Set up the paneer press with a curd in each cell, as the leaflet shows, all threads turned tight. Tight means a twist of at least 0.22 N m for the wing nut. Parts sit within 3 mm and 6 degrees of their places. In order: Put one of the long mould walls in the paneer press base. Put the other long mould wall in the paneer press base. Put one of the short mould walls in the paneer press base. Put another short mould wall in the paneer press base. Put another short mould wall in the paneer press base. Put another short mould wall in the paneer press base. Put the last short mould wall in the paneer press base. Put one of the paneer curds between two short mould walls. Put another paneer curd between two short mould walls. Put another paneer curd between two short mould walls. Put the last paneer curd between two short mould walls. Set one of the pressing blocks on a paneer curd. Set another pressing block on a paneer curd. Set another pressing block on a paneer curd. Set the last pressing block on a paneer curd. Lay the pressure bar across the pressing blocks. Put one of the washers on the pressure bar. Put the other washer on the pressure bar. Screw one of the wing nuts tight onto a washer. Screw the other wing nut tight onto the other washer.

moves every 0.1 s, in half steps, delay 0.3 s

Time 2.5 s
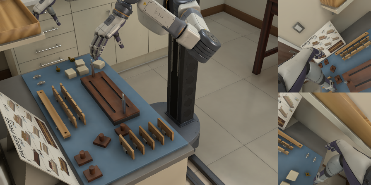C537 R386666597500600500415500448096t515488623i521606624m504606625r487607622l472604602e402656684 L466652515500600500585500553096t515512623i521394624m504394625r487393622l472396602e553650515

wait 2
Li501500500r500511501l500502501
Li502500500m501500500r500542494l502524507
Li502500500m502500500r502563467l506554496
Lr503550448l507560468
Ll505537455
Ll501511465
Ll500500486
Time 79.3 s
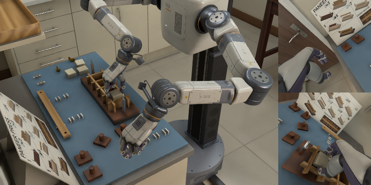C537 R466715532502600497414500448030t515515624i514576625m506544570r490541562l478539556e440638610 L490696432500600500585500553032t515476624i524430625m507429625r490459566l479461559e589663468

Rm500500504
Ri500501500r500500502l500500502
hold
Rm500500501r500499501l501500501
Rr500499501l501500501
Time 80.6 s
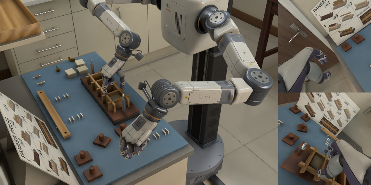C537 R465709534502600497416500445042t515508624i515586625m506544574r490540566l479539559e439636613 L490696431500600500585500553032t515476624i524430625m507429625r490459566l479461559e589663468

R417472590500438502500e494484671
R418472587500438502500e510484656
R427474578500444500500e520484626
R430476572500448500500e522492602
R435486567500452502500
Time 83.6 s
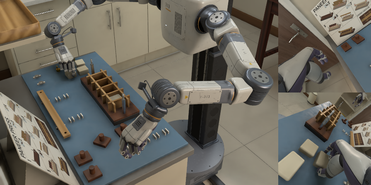C537 R403730599500600500557500418034t515513624i515580625m506544574r490540566l479539559e436657676 L490696432500600500585500553032t515476624i524430625m507429625r490459566l479461559e589663468

Rt501504500i501496500m500500497r500500497
Rt500504500m500500497l500500498
Rm500500497l500501498
Rt500504500r500501498
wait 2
R502474498
R507444493500506500500
R526422474500522500500i500495499e506458523
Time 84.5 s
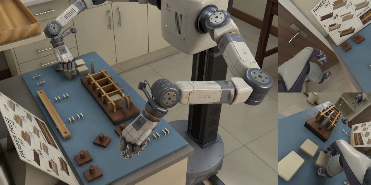C537 R403730599500600500557500418031t515514625i515578626m506544570r490541562l479540556e436657676 L490696432500600500585500553032t515476624i524430625m507429625r490459566l479461559e589663468

R548416456500538500500
R562412442500550500500
R565414437500556500500
R565414433500556498500
R567418433500558498500t500505499i500497500e503440495
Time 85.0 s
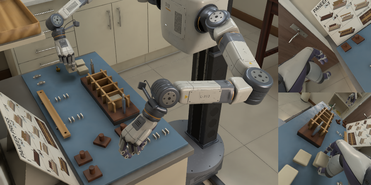C537 R408716595500600500545501411031t515515625i515576625m506544569r491541561l479540556e438650680 L490696432500600500585500553032t515476624i524430625m507429625r490459566l479461559e589662469

R567436433500558498500e499438480
R569456435498558500500e494444464
R567480435500558498500e488454449
R565502435500556498500e480478434
R563518436500556498500e473510417
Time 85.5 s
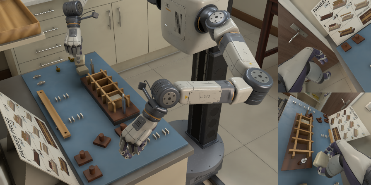C537 R424696579500600501499501400030t515516624i515577625m506544569r491541561l479540556e439637682 L490696432500600500585500553032t515476624i524430625m507429625r490459566l479461559e589663468

R570522427498562500500e470522387
R577524421498568500500
R579524419498570500500
R575524424498566500500
R560528440498554500500
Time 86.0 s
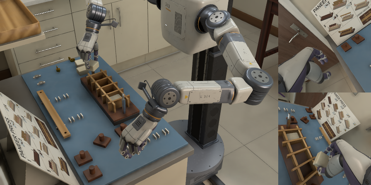C537 R441697562501600501451501413029t515516624i515576625m506544569r491541561l479540556e434633663 L490696432500600500585500553032t515476624i524430625m507429625r490459566l479461559e589663468

R542532459500538500500
R521538481500520500500e511516442
R509540493500508500500
R500526500
R500510500
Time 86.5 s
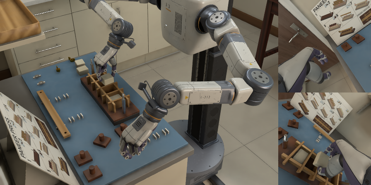C537 R458704545500600500416500446029t515516624i515576625m506544569r491541561l479540556e434637628 L491696431500600500585500553032t515476624i524430625m507429625r490459566l479461559e589663468

hold
hold
hold
R500504502t500502500
R500508502502500502500
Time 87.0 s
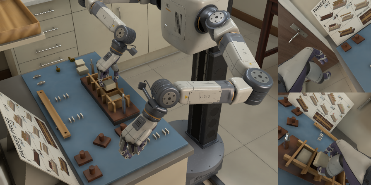C537 R459709544500600500414500449029t515516624i515576625m506544569r491541561l479540556e435639624 L490696432500600500585500553032t515476624i524430625m507429625r490459566l479461559e589663468

R500516502
R500520502t500504500i501496500
R500524502
R500520500
hold
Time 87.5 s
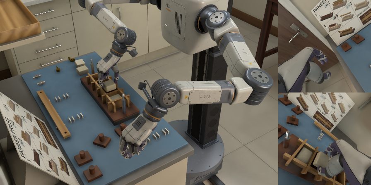C537 R459711545500600501414500449029t515516624i515576625m506544569r491541561l479540556e435640623 L490696432500600500585500553032t515476624i524430625m507429625r490459566l479461559e589663468

R500504500
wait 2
Rt500502500i500498500
Rt500499500i500499500
Rt500498500i500502500
Rt500496500i500505500
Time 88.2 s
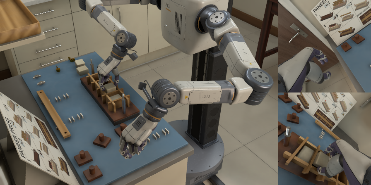C537 R459715545500600501414500449029t515516624i515576626m506544569r491541561l479540556e435643623 L490696432500600500585500553032t515476624i524430625m507429625r490459566l479461559e589663468

Rt500493500i500509500m500500501r500500501l500500501
Rt500495500i500509500m500500503r500500502l500500502
Ri500505500m500500504l500499503
Ri500500499r499500502
Ri500499500r499500502
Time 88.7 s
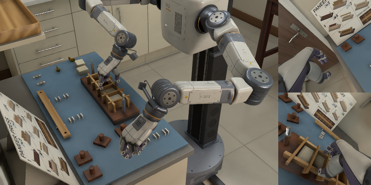C537 R459715545500600501414500449038t515510624i515583626m506544570r491541562l479540557e435643623 L490696432500600500585500553032t515476624i524430625m507429625r490459566l479461559e589663468

Ri500499500m500500501
Rr500499501
Rr500499501
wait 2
R497474507
R487448518t500498500i500502500e495464531
R465440550498498500500e489458573
R444452584e485466616
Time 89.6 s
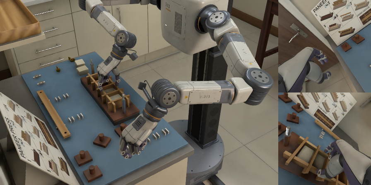C537 R459715545500600501414500449041t515509624i515585626m506544574r490540566l478539559e435643623 L490696432500600500585500553032t515476624i524430625m507429625r490459566l479461559e589663468

R431462604e489478641
R429466606e500486646
R429468606e513492648
R431470604e525496646
R431482602502498500500e534510640
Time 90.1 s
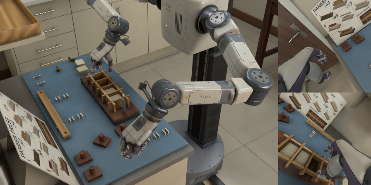C537 R449703559499600500414499449043t515507624i515586626m506544574r490540566l478539559e432635644 L490696432500600500585500553032t515476624i524430625m507429625r490459566l479461559e589663468

R431504602e541522633
R437542593e540536613
R446576581500500500500e537544581
R452596570e532548566
R455596566500500500500e531542556
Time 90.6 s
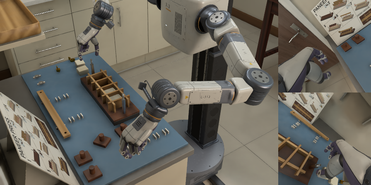C537 R432698585500600500415500448043t515507624i515586626m506544574r490540566l478539559e439636680 L491696432500600500585500553032t515476624i524430625m507429625r490459566l479461559e589663468

R462578554e522528537
R474556540
R487530522
hold
R498500498
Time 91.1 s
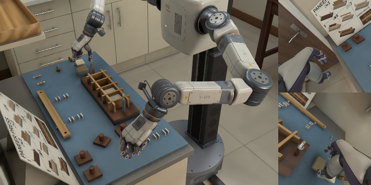C537 R420718603500600500415500448043t515507624i515586626m506544574r490540566l478539559e447646696 L490696432500600500585500553032t515476624i524430625m507429625r490459566l479461559e589663468

hold
hold
hold
R502512500
R502524500
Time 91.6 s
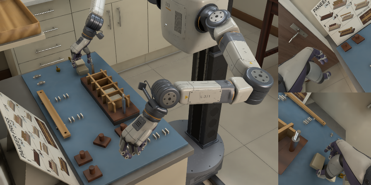C537 R418722606500600500415500448043t515507624i515586626m506544574r490540566l478539559e448647698 L490696432500600500585500553032t515476624i524430625m507429625r490459566l479461559e589662469

R500532500
R498532500t500505500i500495500
R498524500
R502516500
Rt500504500i500495500
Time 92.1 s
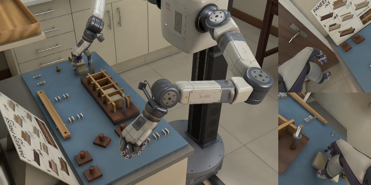C537 R418727606500600500415500448043t515507624i515586626m506544574r490540566l478539559e447648697 L490696432500600500585500553032t515476624i524430625m507429625r490459566l479461559e589662469

Ri500495500
R500500500t500503500i500495500
Rt501500500i500499500
Rt500503500i500497500m500500498r500500499l501500499
Rm500500497r500501498l501500498
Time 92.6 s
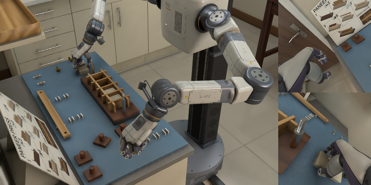C537 R418730606500600500415500448033t515513624i515579626m506544574r490540566l478539559e446650696 L490696432500600500585500553032t515476624i524430625m507429625r490459566l479461559e589662469

Rt500504500i500496500m500500497r500500497
Rt500504499m500500497r500500497l500500498
Rt500505499i500496499r500501498
hold
Rt500504500l500501499
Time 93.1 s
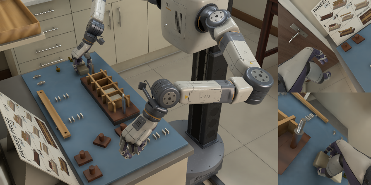C537 R418730606500600500415500448032t515514625i515578626m506544571r490540563l479539557e446650696 L490696432500600500585500553032t515476624i524430625m507429625r490459566l479461559e589662469

R500486500
R502460498
R508430487
R518408473e497468494
R528396459e489464481
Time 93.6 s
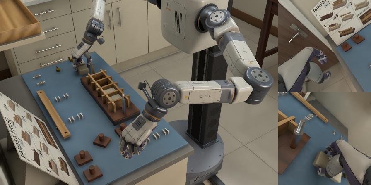C537 R418728606500600500415500448031t515515624i515577625m506544569r490541562l478540556e446650696 L490696432500600500585500553032t515476624i524430625m507429625r490459566l479461559e589662469

R533392450e482460472
R538400446e477458457
R539404439
R548428432
R558454414500502498500
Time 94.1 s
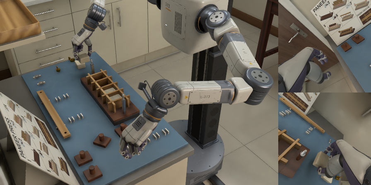C537 R424704597500600500415500448030t515515624i515577625m506544569r490541562l478540556e445643694 L490696432500600500585500553032t515476624i524430625m507429625r490459566l479461559e589663469

R564492405
R566518403e462484372
R564534405e471494367
R565544407e479508366
R555548421t499503500i501496500e490518382
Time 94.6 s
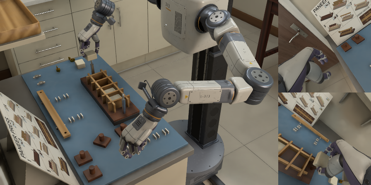C537 R437693577500600500414501448030t515515624i515577625m506544569r490541562l478540556e436633673 L490696432500600500585500553032t515476624i524430625m507429625r490459566l479461559e589662469

R541548439498502500500
R525546464
R512544484
R504532497
hold
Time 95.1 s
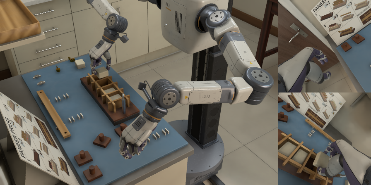C537 R451704558500600500414500449030t514515624i516576625m506544569r490541562l478540556e432635643 L490696431500600500585500553032t515476624i524430625m507429625r490459566l479461559e589662469

R498504500
hold
hold
R500502502502502500500
R500508502504504499500
R500516502t501504500
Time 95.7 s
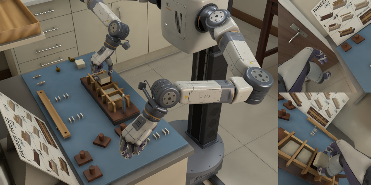C537 R451709557501600500414500449030t514515624i516576625m506544569r490541562l478540556e432639639 L490696432500600500585500553032t515476624i524430625m507429625r490459566l479461559e589662469

R500520500
R500522500
R500520500
hold
R502504500
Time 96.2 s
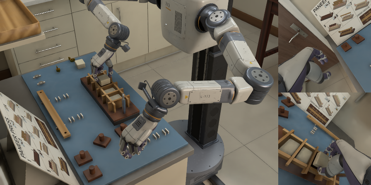C537 R451712557501600501413501451029t515516625i516576625m506544569r490541562l478540556e432641638 L490696432500600500585500553032t515476624i524430625m507429625r490459566l479461559e589662469

hold
hold
Rt500503500i500497500
Rt500501500i500499500
Rt500499500i500501500
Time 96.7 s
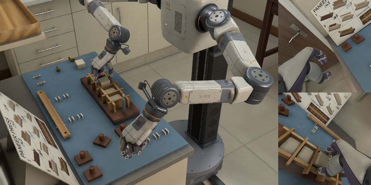C537 R451715557501600501413501451029t515516625i516576625m506544569r490541562l478540556e432643638 L490696432500600500585500553032t515476624i524430625m507429625r490459566l479461559e589662469

Rt500497500i500503500
Rt500495500i500505500
Rt500494500i500508500m500500502r500500502l500500501
Ri500508500m500500503r500499503l501499503
Rt500498500m500500504r500499503
Ri500501500r500500502l501499502
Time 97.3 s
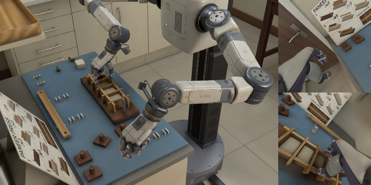C537 R452715557501600501413501451035t515512625i515580625m506544569r490541562l478540556e432643638 L490696432500600500585500553032t515476624i524430625m507429625r490459566l479461559e589662469

Ri500498500r500500501l500500501
Rr500500501l500500501
R498500500
hold
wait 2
R499476504500498500500e501478508
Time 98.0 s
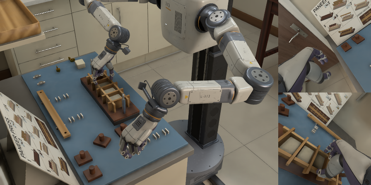C537 R451715557501600501413501451040t515509625i515584625m506544574r490540566l479539559e432643638 L490696432500600500585500553032t515476624i524430625m507429625r490459566l479461559e589662469

R494450511500494500500t500498500i500503500e502462524
R478440538500476500500e500462581
R462446567500456500500i500502500e507470637
R447452589500444500500e521478675
R442454596500438498500e540484680
R445464591500440498500e551496660
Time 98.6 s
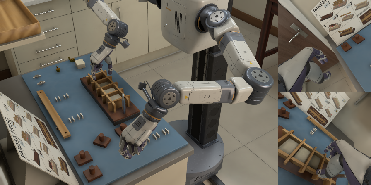C537 R450707560501600502416501445042t515508625i515586625m506544574r490540566l479539559e432637645 L490696431500600501585500553032t515476624i524430625m507429625r490459566l479461559e589662469

R448472585500442498500e555502635
R450484581500444500500e553514609
R448498583498442500500e550524587
R448518583498442500500e543532570
R448544583498444500500e534534551
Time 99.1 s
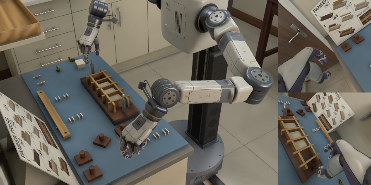C537 R436697582501600502453502412043t515507625i515587625m506544574r490540566l479539559e441634685 L490696432500600500585500553032t515476624i524430625m507429625r490459566l479461559e589662469

R452566580500444500500
R452576580500444500500
R451578578500444500500
R453574576500448500500
R460566567500454502500
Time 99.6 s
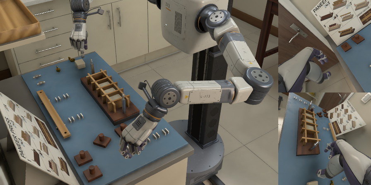C537 R424704603500600500498500400043t515507625i515587625m506544574r490540566l479539559e451642701 L490696432500600500585500553032t515476624i524430625m507429625r490459566l479461559e589662469

R471548549500464502500
R481532531500476502500
R492514513
R499504504500496500500
R500500500
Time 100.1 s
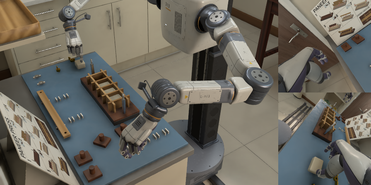C537 R413720620500600500538500408043t515507625i515587625m506544574r490540566l479539559e450648700 L490696432500600500585500553032t515476624i524430625m507429625r490459566l479461559e589662468

hold
hold
R500508500
R500520500e495500495
R500530500e493500491
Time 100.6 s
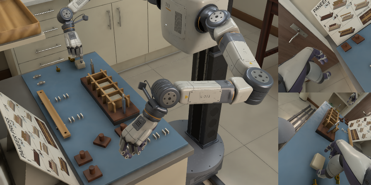C537 R412722622500600500543500410043t515507625i515587625m506544574r490540566l479539559e449648700 L490696432500600500585500553032t515476624i524430625m507429625r490459566l479461559e589662468

R500532500i500498500
R500526500t500503500i500495500
R500518500i500495500
R500508500i500495500
Rt501502500i500495500
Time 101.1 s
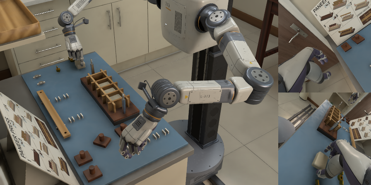C537 R412728622500600500543500410043t515507625i515586625m506544574r490540566l479539559e448649698 L490696432500600500585500553032t515476624i524430625m507429625r490459566l479461559e589662469

Rt500502500i500495500
Rt500503500i500495500
Rt500503500i500495500
Rt500500499i500499500
Rt500503500i500497500m500500499r500500499l500500499
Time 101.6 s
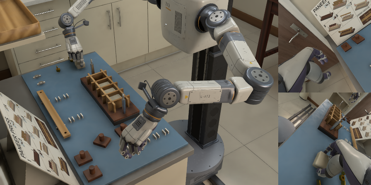C537 R412730622500600500543500410035t515511625i515578625m506544574r490540566l479539559e448649698 L490696432500600500585500553032t515476624i524430625m507429625r490459566l479461559e589662469

Rm500500497r500500497l500500498
Rt500505500i500496499l501500497
Ri500496499m500500497r500500497
Rl500501498
R502492498i500496500
R501468496500502500500
R508440487500510500500
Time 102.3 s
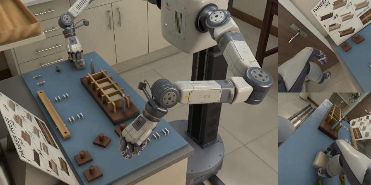C537 R412730622500600500543500410033t515512625i515576625m506544571r490540563l479539557e448649698 L490696432500600500585500553032t515476624i524430625m507429625r490459566l479461559e589662469

R521420464500530500500
R537412440500548500500
R547410426500560500500
R549410422500564500500e509468507
R549412422500564500500t500505500i501496500
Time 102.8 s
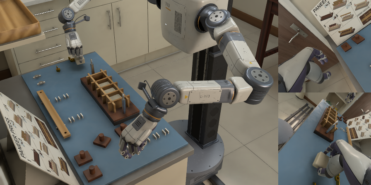C537 R414720619500600500535500406032t515513625i515575625m506544570r490540562l478540556e450647701 L490696432500600500585500553032t515476624i524430625m507429625r490459566l479461559e589662469

R545420424500560498500
R545440426500560498500
R545456426500562498500
R545474424500562500500e455476430
R546486420500566500500e443490406
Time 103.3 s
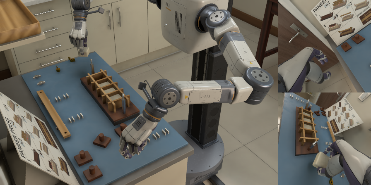C537 R425698600500600501484500401031t515514625i515575626m506544569r490540562l478540556e451640702 L490696432500600500585500553032t515476624i524430625m507429625r490459566l479461559e589662469

R548510418498568500500e439496378
R548534418498566500500
R544554428498558500500
R532560446498544500500
R517560469498528500500
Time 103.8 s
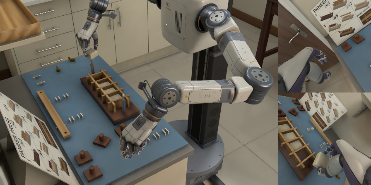C537 R437692581500600501435501424030t515514625i515575626m506544569r490540562l478540556e439634682 L490696432500600500585500553032t515476624i524430625m507429625r490459566l479461559e589662469

R506552489
R502540500
R500520502
R502506500
hold
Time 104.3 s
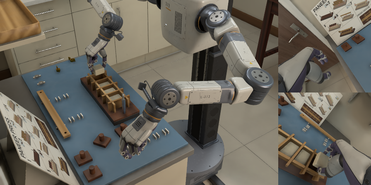C537 R444706569500600500414500449030t515514625i515574626m506544569r490540562l478540556e432639657 L490696431500600500585500553032t515476624i524430625m507429625r490459566l479461559e589662469

hold
R498504502500502500500
R498508502
R498514500500502500500e499504496
R500518500e499502494
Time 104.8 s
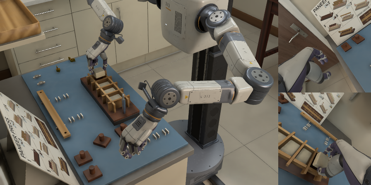C537 R444709569500600500414500449030t515514625i515574626m506544569r490540562l478540556e432641657 L490696432500600500585500553032t515476624i524430625m507429625r490459566l479461559e589662469

R500522500
R500520500
R500514502
hold
hold
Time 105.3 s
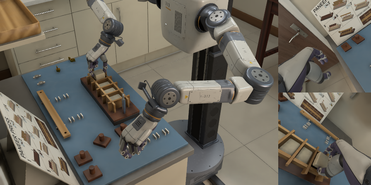C537 R444713569500600500414500450030t515514625i515574626m506544569r490540562l478540556e431642656 L490696432500600500585500553032t515476624i524430625m507429625r490459566l479461559e589662469

hold
Rt500501500i500498500
Rt499500500i500499500
Rt500498500i500502500
Rt500496500i500504500
Rt500492500i500511500m500500501r500500501l500500501
Rt500496500i500509500m500500503r500500502l500500502
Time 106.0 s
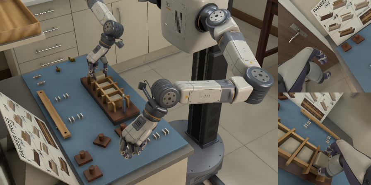C537 R444714570500600500414500450031t515514625i515575626m506544569r490540562l478540556e431643656 L490696432500600500585500553032t515476624i524430625m507429625r490459566l479461559e589662469

Rt501499499i500505499m500500504l501499503
Rr500500502
Rr500500502
Rm500500501r500500502l500500501
hold
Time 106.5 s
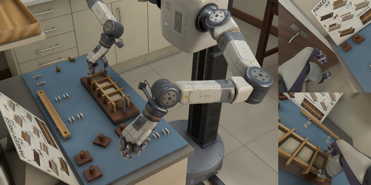C537 R444714569500600500414500450041t515508625i515585626m506544572r490540563l478540558e431643656 L490696432500600500585500553032t515476624i524430625m507429625r490459566l479461559e589662469

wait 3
R496474503 L480510503500508500500
R487444508 L459524508500516500500
R461424524 L429540515500526500500
R436424542 L412550518498534500500
R412438560e528474601 L398556522498540500500
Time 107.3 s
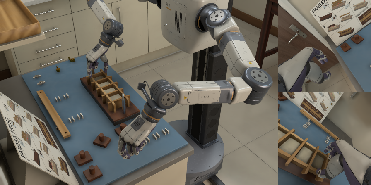C537 R443711570500600499414500450040t516509624i515585625m506544574r490540566l479539559e431643656 L488697432500600501587500550032t515476624i524430625m507429625r490459566l479461559e588662468

R403458568e533486594 L396556524500540500500
R398480570500498500500e534502590 L398556522500538500500
R395492569e532512578 L404552519500536500500
R396500571e530514566 L426540516498528500500
R396502573 L449528512498520500500
